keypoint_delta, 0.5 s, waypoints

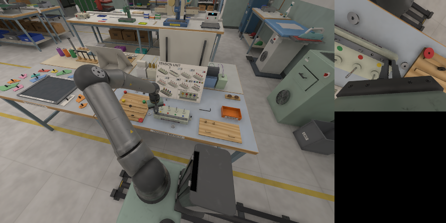R -85 679 565, 0 100 0, -95 0 -30, 8. Base. Camera 737, 0 77 64, 100 0 0

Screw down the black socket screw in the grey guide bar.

R500501500514500502486500499
